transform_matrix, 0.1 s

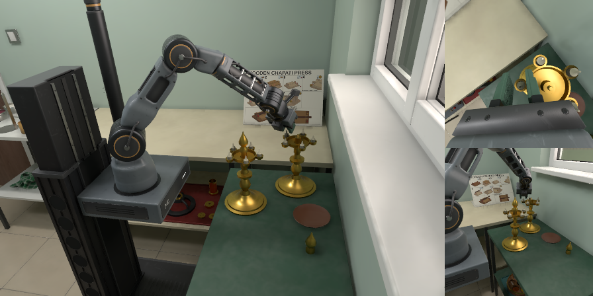R 547 317 248, 28 58 -77, 90 -44 0, 26. Base. Camera 579 -804 757, -22 85 -47, 97 22 -6
matrix: 0.336 0.898 0.284 0.547 0.689 -0.441 0.575 0.317 0.642 0.002 -0.767 0.248; gripper: 0.026
base: 0.000 0.000 0.000

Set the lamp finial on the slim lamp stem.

matrix: 0.204 0.941 0.270 0.547 0.769 -0.324 0.551 0.312 0.606 0.095 -0.790 0.266
